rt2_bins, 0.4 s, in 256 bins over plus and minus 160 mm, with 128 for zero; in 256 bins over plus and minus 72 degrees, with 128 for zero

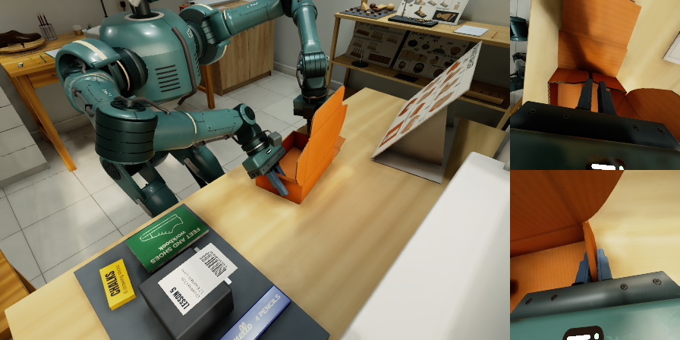R 495 -109 830, 64 -8 -76, -11 -99 1, 10. L 502 102 865, 15 -3 -99, 98 -9 15, 11. Base. Camera 678 -609 1339, -36 67 -64, 89 46 -1

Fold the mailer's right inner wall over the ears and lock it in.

0 128 127 121 119 129 128 225 128 128 128 128 128 128 227 128 128 128
